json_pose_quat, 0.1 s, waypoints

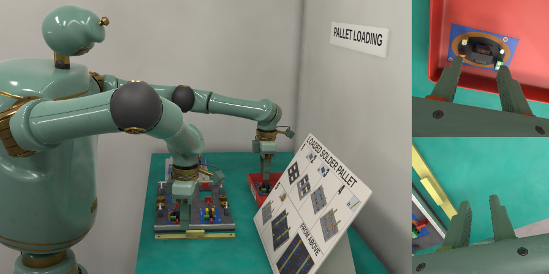R 425 -137 83, 0 0 -100, -10 -100 0, 24. L 659 275 64, 0 0 -100, 11 -99 0, 44. Base. Camera 505 -1187 611, -3 96 -28, 100 3 1
{"right": {"position": [0.425, -0.137, 0.083], "rotation": [0.002, 0.999, -0.048, 0.000], "gripper": 0.024}, "left": {"position": [0.659, 0.275, 0.064], "rotation": [0.001, -0.999, -0.054, -0.002], "gripper": 0.044}, "base": [0.000, 0.000, 0.000]}

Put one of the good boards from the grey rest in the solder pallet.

{"right": {"rotation": [0.003, 0.999, -0.048, 0.000]}, "left": {"position": [0.646, 0.289, 0.082], "rotation": [0.001, -0.999, -0.051, -0.002]}}
